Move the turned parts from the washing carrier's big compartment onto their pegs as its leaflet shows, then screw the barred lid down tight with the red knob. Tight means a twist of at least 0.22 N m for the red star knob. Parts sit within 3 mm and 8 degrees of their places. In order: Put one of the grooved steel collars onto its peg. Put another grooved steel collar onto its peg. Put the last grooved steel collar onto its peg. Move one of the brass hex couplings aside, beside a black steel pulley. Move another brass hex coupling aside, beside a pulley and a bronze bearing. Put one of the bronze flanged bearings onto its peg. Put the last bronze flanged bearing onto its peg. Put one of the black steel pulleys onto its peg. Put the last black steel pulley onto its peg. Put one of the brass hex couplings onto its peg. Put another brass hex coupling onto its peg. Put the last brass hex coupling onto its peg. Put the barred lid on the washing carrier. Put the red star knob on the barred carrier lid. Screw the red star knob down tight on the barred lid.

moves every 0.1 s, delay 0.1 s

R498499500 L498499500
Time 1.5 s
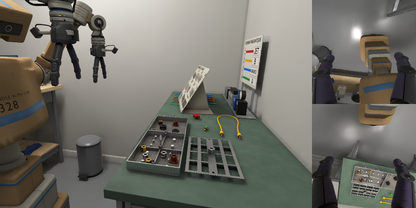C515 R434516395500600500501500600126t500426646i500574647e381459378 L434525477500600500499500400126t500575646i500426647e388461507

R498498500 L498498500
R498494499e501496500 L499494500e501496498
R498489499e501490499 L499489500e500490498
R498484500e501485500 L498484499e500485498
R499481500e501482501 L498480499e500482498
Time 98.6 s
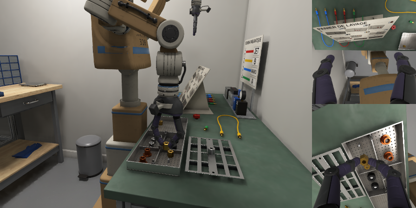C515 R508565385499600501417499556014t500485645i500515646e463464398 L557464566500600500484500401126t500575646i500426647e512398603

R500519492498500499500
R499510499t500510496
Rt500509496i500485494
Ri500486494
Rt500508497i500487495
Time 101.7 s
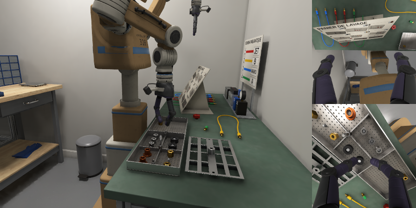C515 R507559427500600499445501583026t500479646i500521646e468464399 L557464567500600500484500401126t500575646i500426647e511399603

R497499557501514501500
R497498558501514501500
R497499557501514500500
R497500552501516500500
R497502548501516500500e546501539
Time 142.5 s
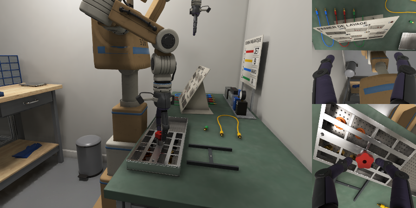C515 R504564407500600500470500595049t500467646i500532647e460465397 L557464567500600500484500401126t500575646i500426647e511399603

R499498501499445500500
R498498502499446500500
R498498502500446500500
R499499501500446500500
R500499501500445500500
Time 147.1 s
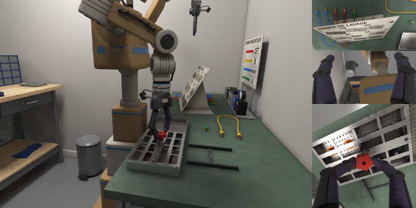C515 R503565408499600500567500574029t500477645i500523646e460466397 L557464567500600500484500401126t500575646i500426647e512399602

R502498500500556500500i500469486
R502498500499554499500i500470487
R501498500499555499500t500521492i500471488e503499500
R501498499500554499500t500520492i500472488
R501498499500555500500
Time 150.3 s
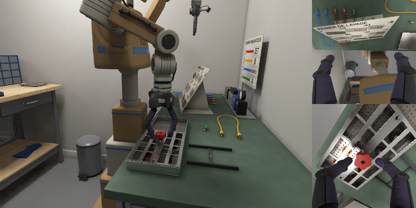C515 R504565407499600500584500554049t500467646i500532647e460466397 L557464567500600500484500401126t500575646i500426647e512398603

R499498501500446499500
R499498501500446499500e502496499
R499498502500446500500
R499498502499445500500
R499498501499445500500
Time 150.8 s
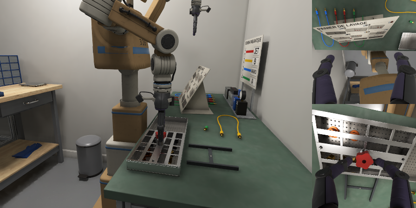C515 R504565407500600500509500600049t500467646i500532647e460465397 L557464567500600500484500401126t500575646i500426647e512399603

R499498501500445500500
R499498501500445500500
R499499501500445500500
R499499501500446500500
R499498501500445500500
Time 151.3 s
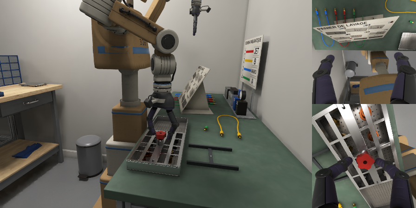C515 R504565407500600500415500552049t500467646i500532647e460465397 L557464567500600500484500401126t500575646i500426647e512399603

R499498501500446500500
R499498502500445499500e502496499
R499498502500444499500
R499498501500445499500
R498499501500446500500
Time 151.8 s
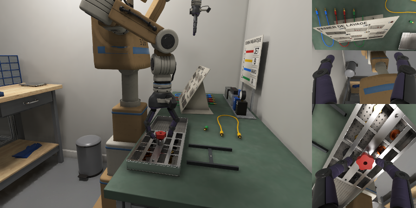C515 R504565407500600500411500455049t500467646i500532647e460464397 L557464567500600500484500401126t500575646i500426647e512399603

R499498501499445500500
R500498501499446500500
R499498501500450500500
R499498501500467500500
R499498501500488500500
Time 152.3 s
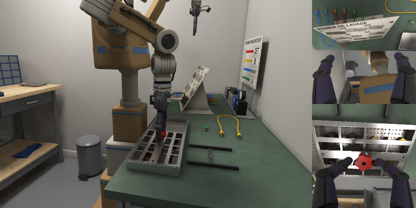C515 R504565407500600500485500401049t500467646i500532647e461464397 L557464567500600500484500401126t500575646i500426647e512399603

hold
Rt500506500i500494500
Rt500502500i500497500
Rt500510498i500485497
Rt500505500i500495500
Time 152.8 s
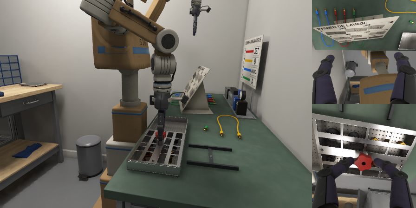C515 R504565407500600500490500401042t500470646i500529646e461464397 L557464567500600500484500401126t500575646i500426647e512399603

Rt500504500i500496500
Rt500505499i500493499
Rt500514495i500478492
Rt500523491i500467485
R499499502500504500500i500467484
R499499502500523500500t500524490i500466484
R499498502500543500500
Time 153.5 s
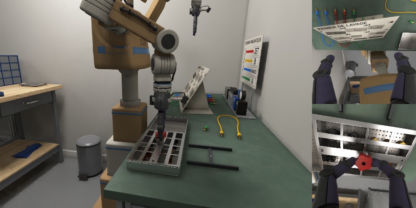C515 R504565407500600500487500401029t500476645i500522646e461465397 L557464566500600500484500401126t500575646i500426647e512399603

R499498502500552500500
R499498502500555500500t500523491e502497499
R500498502500555499500
R500498502500555499500
R500498503500555500500
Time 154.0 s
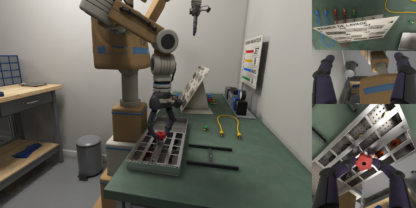C515 R504565407500600500414500449029t500477645i500523646e460464397 L557464566500600500484500401126t500575646i500426647e512399603

R500498503500555500500
R501498503500556500500
R501498503500555500500
R501498503500554499500
R502498503500555499500
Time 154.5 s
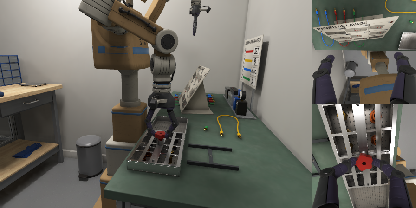C515 R503565407499600500407499536029t500477645i500523646e460465397 L557464566500600500484500401126t500575646i500426647e512399603

R502499502500554499500
R503498502500556500500e504499500
R503498502500555500500
R503499502499555499500
R503498501499554499500
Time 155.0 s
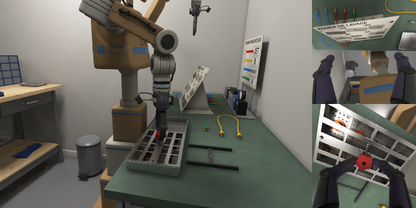C515 R503565407499600500492500600029t500477645i500523646e460466397 L557464567500600500484500401126t500575646i500426647e512399603

R503498501500554499500
R503498500500555499500
R503498500499556499500
R502499500499555499500e503497499
R502499500500555499500
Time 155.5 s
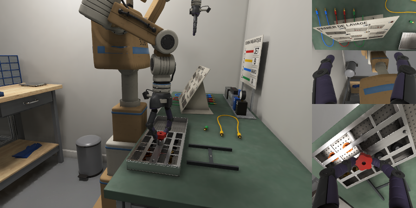C515 R503565408499600500580501560029t500476645i500522646e460466397 L557464567500600500484500401126t500575646i500426647e512399602

R502498499500555499500
R501498499500555500500
R501499499499555500500
R500499499499555500500
R500498500499554499500t500523491i500468485
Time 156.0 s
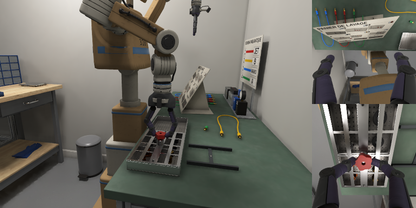C515 R504565408499600500593501464029t500476645i500522646e460466397 L557464567500600500484500401126t500575646i500426647e512399602

R500499500500551499500
R499499500500533500500
R499498500500513500500
hold
hold
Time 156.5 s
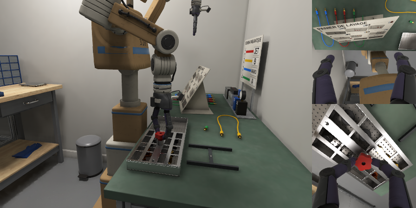C515 R504565408500600501549501413029t500476645i500522646e460467397 L557464566500600500484500401126t500575646i500426647e511399602

Rt500517494i500475490
Rt500506498i500491497
Rt500499500i500501500
Rt500497500i500503500
Rt500496500i500505500
Rt500493500i500509500
hold
Rt500497500
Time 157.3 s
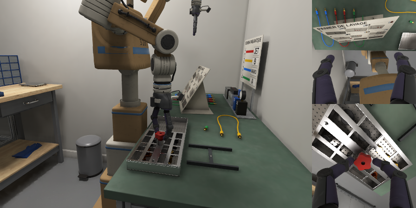C515 R504565407500600500549500413041t500470646i500527646e459467397 L557464566500600500484500401126t500575646i500426647e511399602

R499498502500496500500
R499499502500478500500
R500499501500458500500
R500498501500448500500
R499498501500446500500
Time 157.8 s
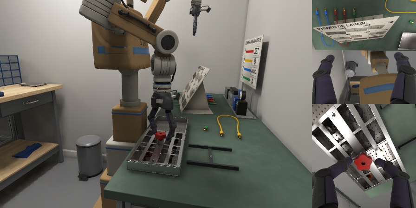C515 R504565407500600501574501432049t500467646i500532646e460467397 L557464567500600500484500401126t500575646i500426647e511399603

R499498501500446500500e503497500
R499498501500446499500
R499498501500446499500
R498499502499446500500
R499498502499446500500
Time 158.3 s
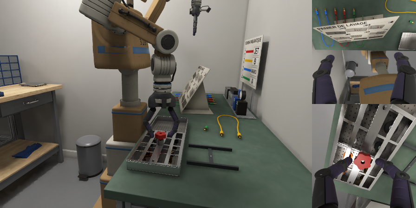C515 R504565407500600501597500525049t500467646i500532646e460466397 L557464567500600500485500401126t500575646i500426647e512398603

R500498501500445500500
R499499501500446500500
R499499501500446500500e504496499
R499498501500447500500
R499497501500447500500
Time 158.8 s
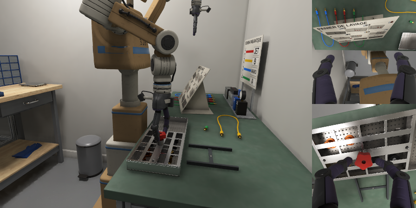C515 R504565407500600500531500595049t500467646i500532646e460466397 L557464567500600500484500401126t500575646i500426647e512399603

R499498502500447500500
R499498502499446500500
R499499501499445500500
R499499501500446500500
R499498501500446500500
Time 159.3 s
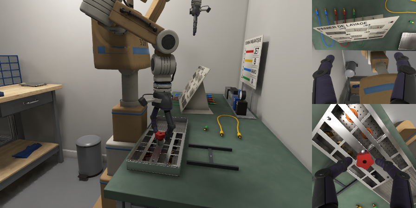C515 R504565407500600500438500578049t500467646i500532646e461465397 L557464567500600500484500401126t500575646i500426647e511399602

R499498501500447500500
R499498501500446500500
R499498501500450499500
R499498501500467499500e502498500
R499498501500489500500
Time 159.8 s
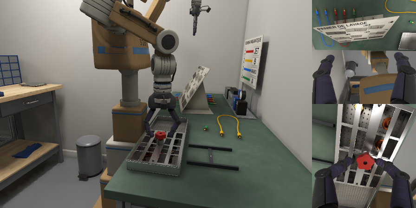C515 R504565407500600500400500491049t500467646i500532646e460465397 L557464567500600500484500401126t500575646i500426647e511399602

hold
Rt500504500i500496500
hold
Rt500504500i500496500
Rt500504500i500496500
